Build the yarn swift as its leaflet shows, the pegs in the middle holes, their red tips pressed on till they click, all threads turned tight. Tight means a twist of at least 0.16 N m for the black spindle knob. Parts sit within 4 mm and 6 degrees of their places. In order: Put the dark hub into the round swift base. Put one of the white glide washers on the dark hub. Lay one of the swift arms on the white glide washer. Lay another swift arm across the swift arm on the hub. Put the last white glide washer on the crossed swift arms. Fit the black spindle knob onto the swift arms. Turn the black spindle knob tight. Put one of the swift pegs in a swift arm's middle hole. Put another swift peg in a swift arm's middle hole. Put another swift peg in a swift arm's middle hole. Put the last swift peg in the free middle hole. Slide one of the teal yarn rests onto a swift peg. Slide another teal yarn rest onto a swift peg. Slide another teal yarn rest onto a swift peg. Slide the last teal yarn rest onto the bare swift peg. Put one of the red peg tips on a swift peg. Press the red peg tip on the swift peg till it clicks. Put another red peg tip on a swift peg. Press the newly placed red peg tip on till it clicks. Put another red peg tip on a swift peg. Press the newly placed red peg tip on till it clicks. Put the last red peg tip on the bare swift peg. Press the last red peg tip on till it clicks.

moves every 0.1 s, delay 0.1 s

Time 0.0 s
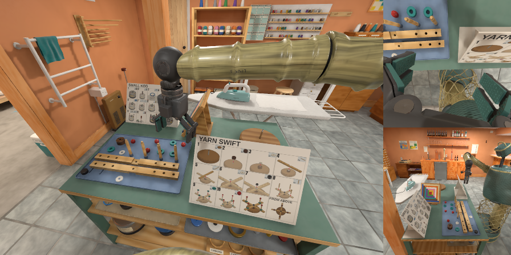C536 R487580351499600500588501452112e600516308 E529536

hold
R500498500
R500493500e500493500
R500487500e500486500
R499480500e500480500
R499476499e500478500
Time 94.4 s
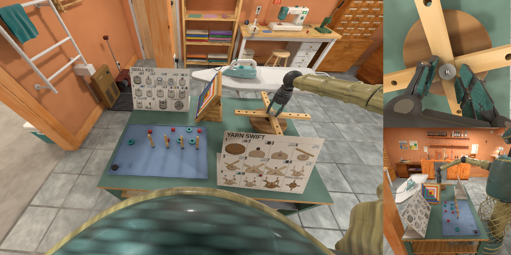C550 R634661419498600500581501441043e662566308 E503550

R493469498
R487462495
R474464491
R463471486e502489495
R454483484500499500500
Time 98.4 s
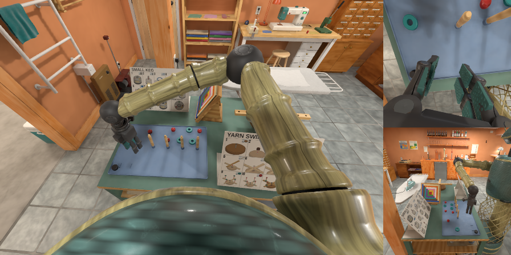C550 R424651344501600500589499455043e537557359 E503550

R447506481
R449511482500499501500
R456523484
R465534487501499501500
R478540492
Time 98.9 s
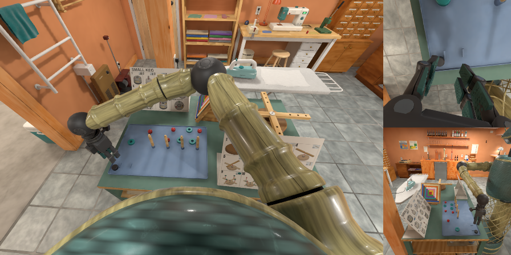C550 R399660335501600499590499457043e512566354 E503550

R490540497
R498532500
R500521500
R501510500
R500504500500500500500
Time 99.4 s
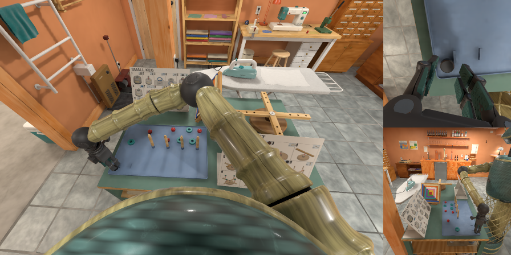C550 R396675334500600500590500457043e507574352 E503550

hold
hold
R501499500
hold
R500500500500499500500
R500502500500496500500
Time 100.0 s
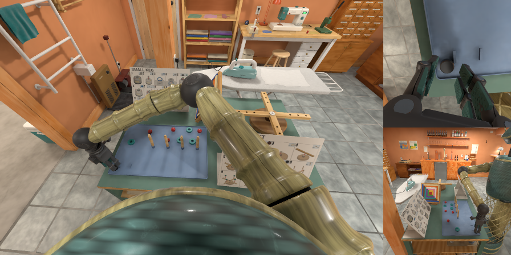C550 R396675335500600500590500457043e507574352 E503550

R500504500500493500500
R500505500500489500500
R500506500500489500500e503516501
R501508500500491500500e507523502
R501510499500494500500e505520501
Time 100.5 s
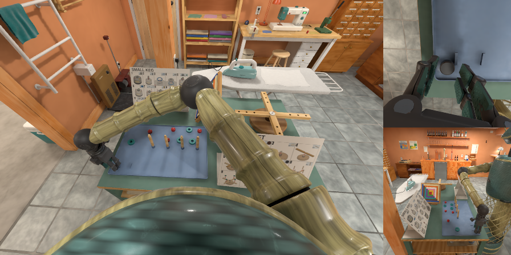C550 R396677335500600500596500471043e508580352 E503550

R500512499500497500500
R500511499
R500506500
hold
hold
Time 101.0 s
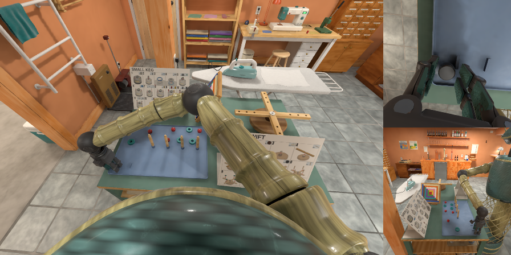C550 R396682335500600500597500475043e508584352 E503550

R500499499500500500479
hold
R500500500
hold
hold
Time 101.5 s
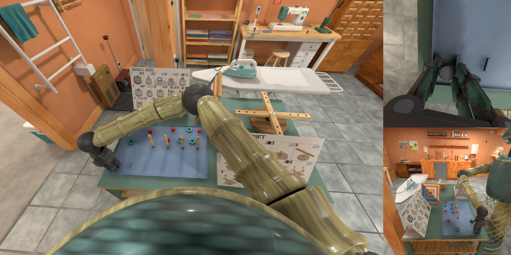C550 R396682335500600500597500475029e508584352 E503550

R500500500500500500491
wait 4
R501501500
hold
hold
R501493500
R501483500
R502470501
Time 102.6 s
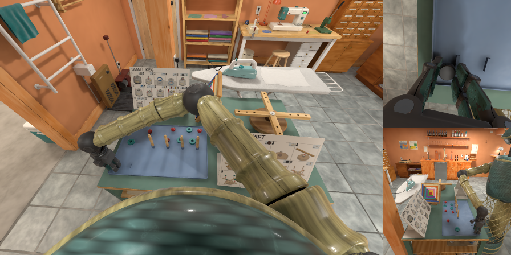C550 R397680335500600500597500475029e509582352 E503550

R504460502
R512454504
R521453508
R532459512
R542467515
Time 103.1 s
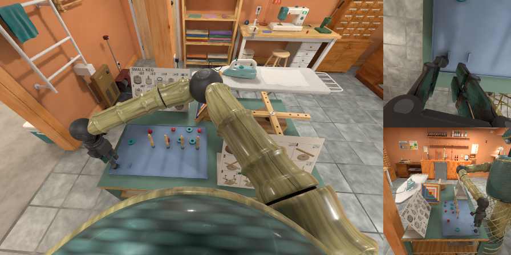C550 R403658337500600500597500476021e520568356 E503550

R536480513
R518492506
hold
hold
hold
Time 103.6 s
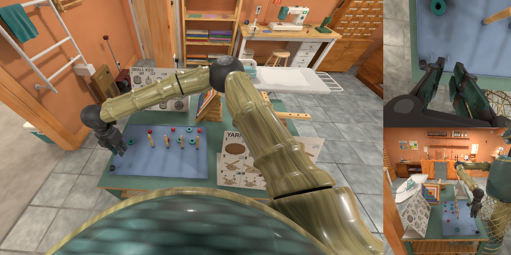C550 R415651341500600500597500476020e530564359 E503550

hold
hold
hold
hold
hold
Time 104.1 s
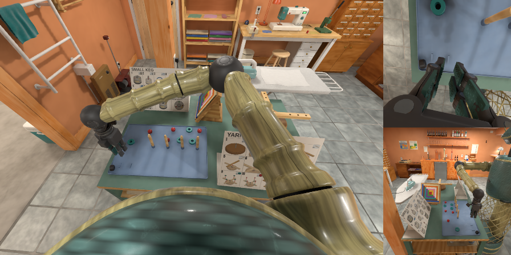C550 R415651341500600500597500476020e530564359 E503550

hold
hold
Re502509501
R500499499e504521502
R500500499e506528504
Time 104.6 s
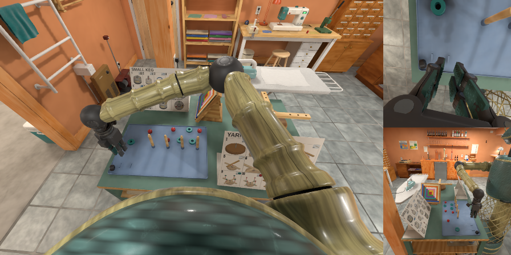C550 R415650341500600500597500476020e531567359 E503550

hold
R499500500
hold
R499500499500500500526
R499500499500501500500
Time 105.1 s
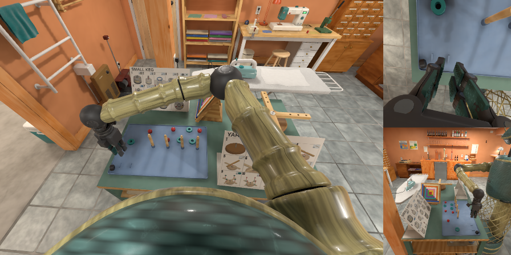C550 R415650341500600500597500476020e531572359 E503550

R497500499500504500500
R494500498500508500500
R491500497500511500500
R490500496500514500500
R489500496501516500500
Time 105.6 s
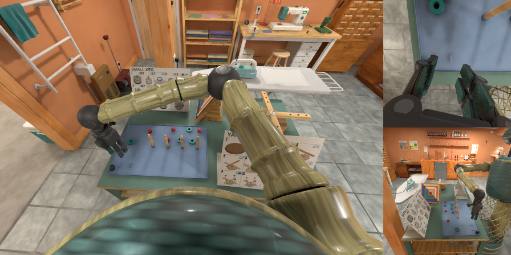C550 R411650340500600500593500463046e528572359 E503550

R489500496501517501500
R488500496500518501500
R489501497500518500500
R490502496500518500500
R490502496500518500500
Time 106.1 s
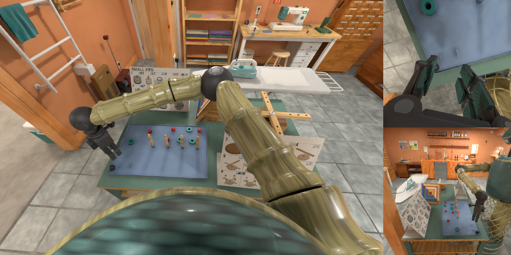C550 R405651338500600500576500435046e522572357 E503550

R490502496500518500500
R490502496500518500500
R489503496500518501500
R489504497501518501500
R490505497501517500500
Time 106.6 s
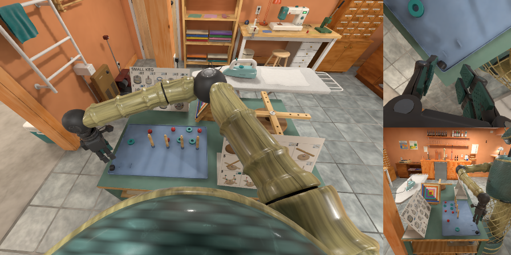C550 R400652336500600500550500413046e516573355 E503550

R490506496500518500500
R490507496500518500500
R488515496500514500500e496568494
R484526494500509500500e492589489
R484538495
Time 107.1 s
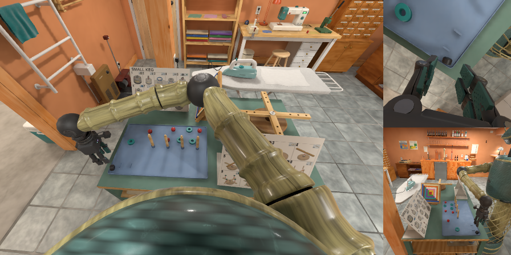C550 R394657334500600500524500403046e511591353 E503550

R488541496
R494532497
R499522499
R501512499
R500505500
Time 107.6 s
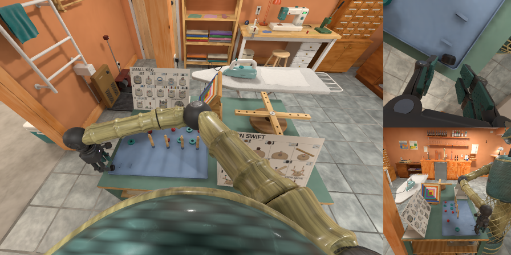C550 R390674333500600500520500402046e508602349 E503550

hold
hold
R501500500
R501505500500501500500
R501511500
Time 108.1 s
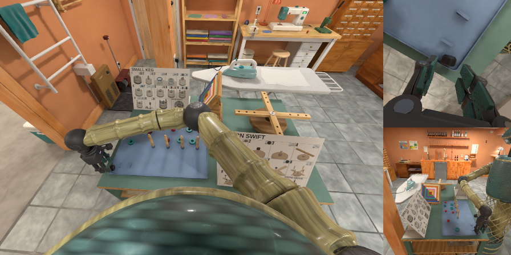C550 R390675333500600500520500402046e508603349 E503550

R500513500
R500513500
R500512499
R500511499
R500506500
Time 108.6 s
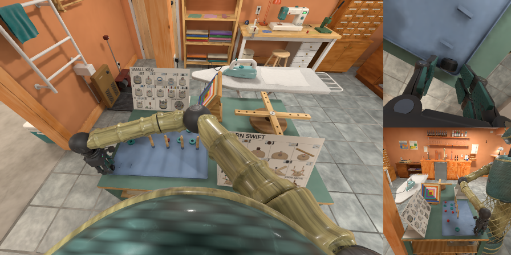C550 R390682333500600500519500402046e508606348 E503550

hold
hold
R500500500500500500474
R500500500
hold
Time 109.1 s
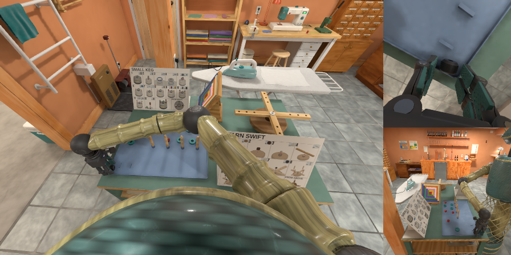C550 R390683333500600500519500402037e508606348 E503550

hold
hold
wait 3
R500494499
R500486499
R500478500e502492503
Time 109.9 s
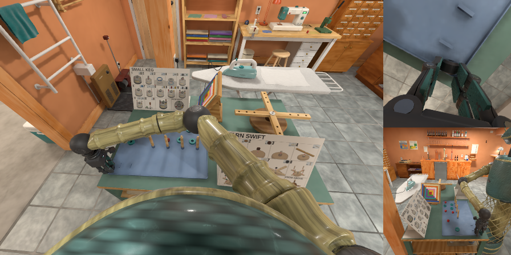C550 R390680333500600500520500402030e508605348 E503550

R501472500e504489504
R500470500e503486504
R500471500e500486503
R500478500
R500485500
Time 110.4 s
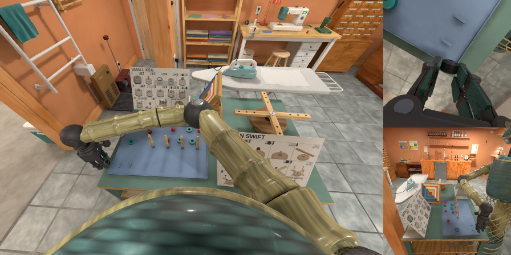C550 R390666333500600500520500402030e509599350 E503550

R500493501
hold
hold
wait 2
R501500501500501501500
R502502502500503502500
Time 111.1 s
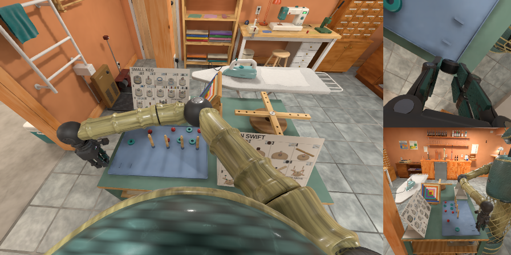C550 R390664333500600500519500402030e509598350 E503550

R503504505500505503500
R504505507500507504500
R505505509499509505500
R506506511499512507500
R507507513500514509500e523509506
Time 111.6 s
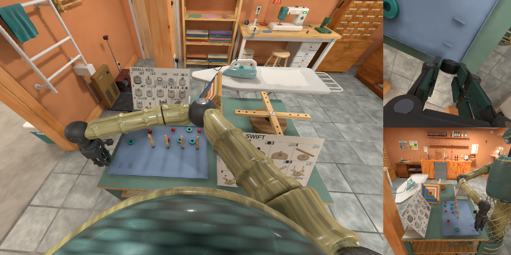C550 R392666337493600500507500400030e517602352 E503550

R507507514500515510500e527506507
R508506515501517511500e527504507
R509506515502518511500e529502507
R508504515502517512500e528498507
R508503514503517512500e525497506
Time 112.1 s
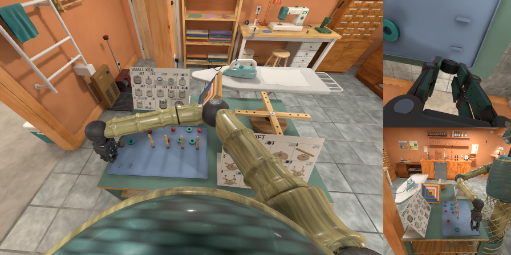C550 R396670344475597507476500403030e531603356 E503550

R508502513504517511500e522492506
R507501511505516511500e517491505
R506500510505515511500e514487505
R507500510506514510500e510487504
R507499509506513510500e508484504
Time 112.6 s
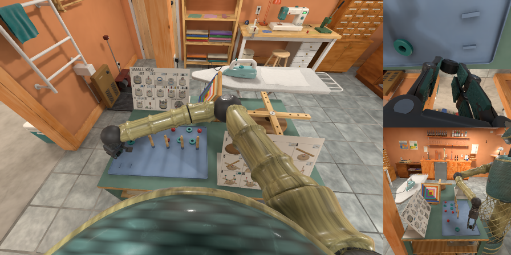C550 R400671351460588524448500414030e540598359 E503550

R507499507507513510500e504485503
R507499507507512509500e502482503
R507498506508511509500e498483502
R507498505508510508500e496480502
R508498504508510508500e492480501
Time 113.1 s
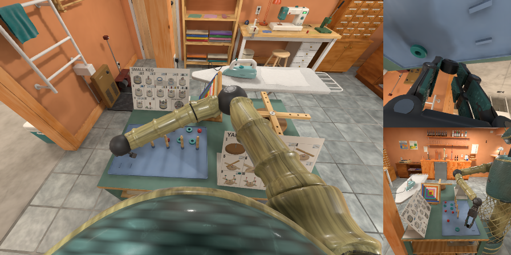C550 R404670355453576545431500428030e541589360 E503550

R508497502509509508500e491478501
R508497501509507508500e488477500
R509498500509506507500e485475499
R510498499509504507500e484474498
R509497497509503506500e482476497
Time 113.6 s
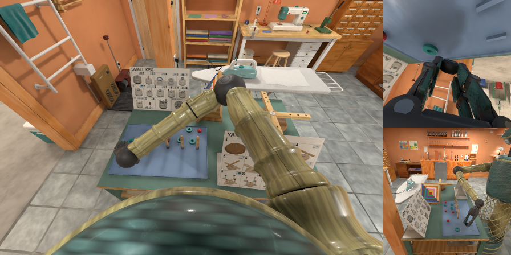C550 R408669356450560563422500438030e534576360 E503550

R509498497508502506500e484477497
R509498496507501505500e483478496
R509498496506500504500e486482496
R508499495505499504500e487484496
R507499496504499503500e488487496
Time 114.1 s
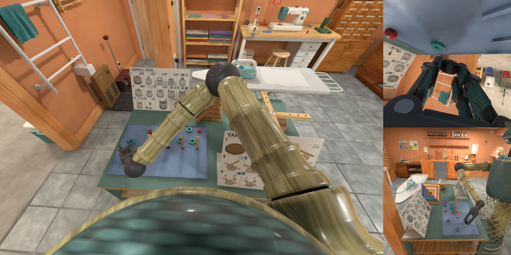C550 R413668354446546571421500439030e526565358 E503550

R505499498503500502500e491491497
R503500497502500502500e493493498
hold
hold
hold
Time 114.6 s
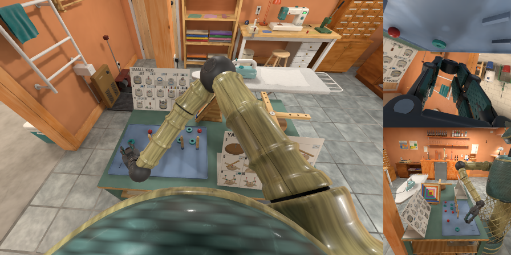C550 R415668353444541572421500439030e523563357 E503550

hold
R500506500e508517503
R500514499e516533506
R500521500
R500523500e517542504
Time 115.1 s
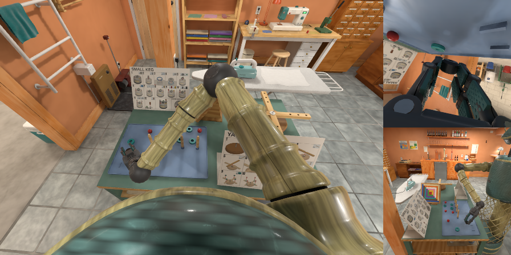C550 R415672352444541572421500439030e526572358 E503550

R499521499e516538503
R501517499e506524500
R501512500e499510499
R500509499
hold
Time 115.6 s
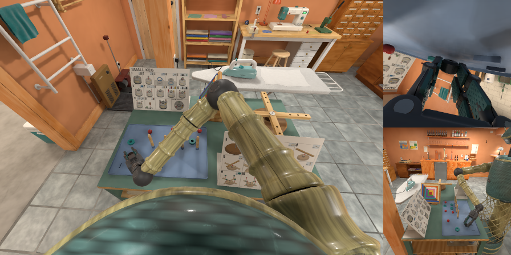C550 R415681353444541572421500439030e530585359 E503550

R500501500500500500518
hold
hold
hold
hold
hold
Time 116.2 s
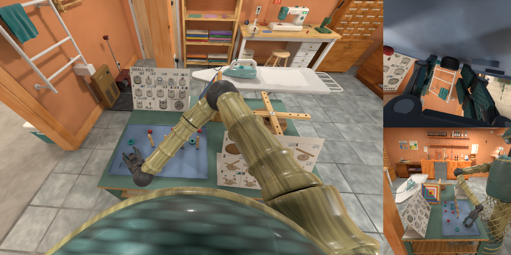C550 R415682352444541572421500439048e530585359 E503550

R500492500
R500485500
R499486501497499497500
R499491502494499495495
R499494503491499492500
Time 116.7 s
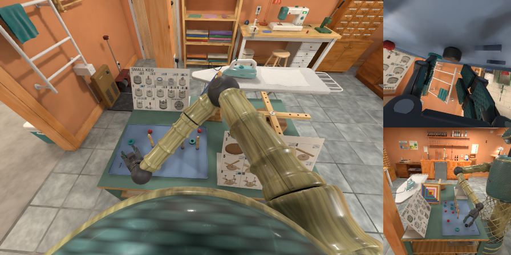C550 R415676353445546570422500438046e531579359 E503550

R500498501488499490500
R500499500487499489500
R500500500486499488500e492466497
R500500500486499487500
R500499500486499487500
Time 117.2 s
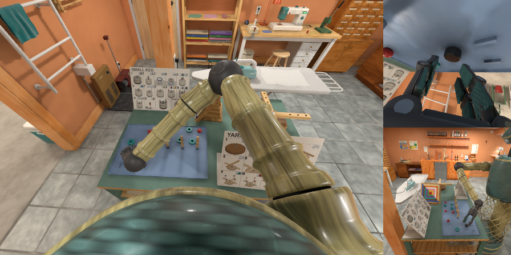C550 R415676353456571555423501436043e529563358 E503550

R500500499486499488500
R501499500486499488500e497483497
R501499500485499487500e500495499
R501500500485499488500
R501500501486499488500
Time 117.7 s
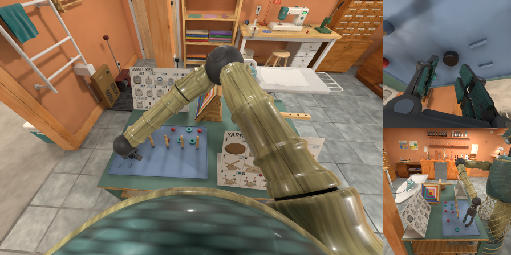C550 R415676353473591533425501434043e526555357 E503550

R500499500486499488500
R499499499486499488500
R500500499486499488500
R501500499488499490500
R500500499490499492500
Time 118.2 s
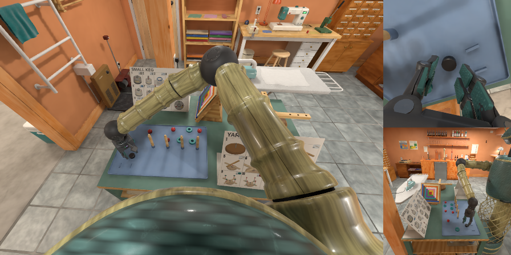C550 R415675353492599509426500433043e523557356 E503550

R500499500493500494500
R500499500495500495500
R500500500497500497500
hold
hold
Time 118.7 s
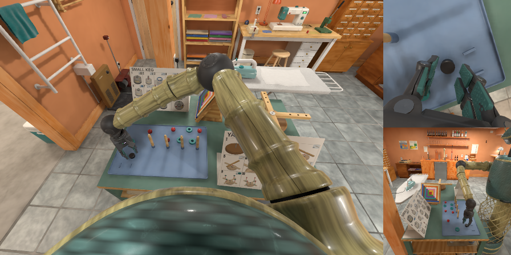C550 R415675353500600500426500432043e521561356 E503550

hold
R500504499
R500509499
R500512499
R500513499
R500512498
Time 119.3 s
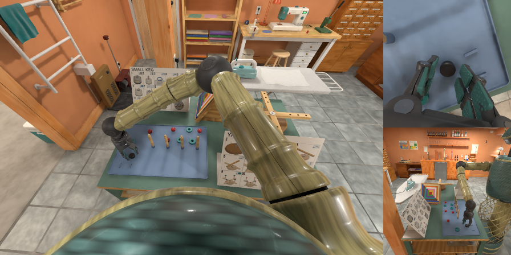C550 R415680352500600500426500432043e520563356 E503550

R500509499
R500505500
hold
hold
R500500500500500500479
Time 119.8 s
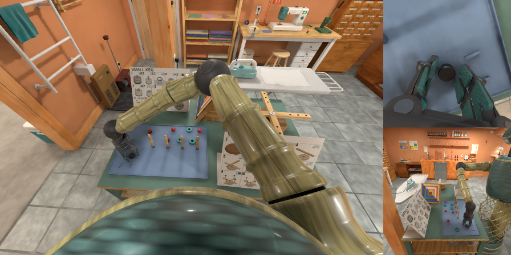C550 R415683352500600500426500432043e519565356 E503550

hold
hold
hold
hold
R500499500500500500491
hold
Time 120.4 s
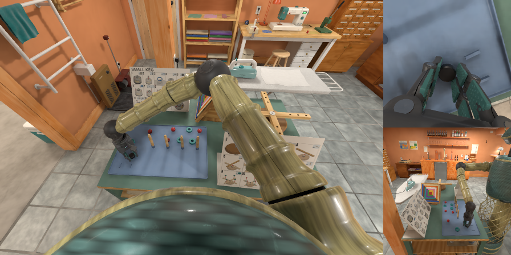C550 R415683352500600500426500432029e519565356 E503550

hold
hold
R500492500
R501482500
R502469500
R504460500
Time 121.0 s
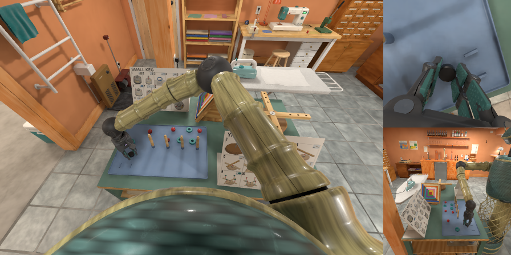C550 R415675352499600500426500432029e521560356 E503550

R512453502500499500500
R523453502499497499500
R535459504499493499500
R544467505499490500500
R550476506499488500500
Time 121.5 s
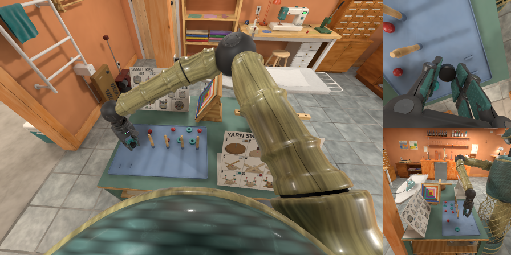C550 R430653354499600500433500426029e539545357 E503550

R553482507499487499500
R554485508500486499500
R554486508500486499500
R555486508499485499500
R555487509499485499500
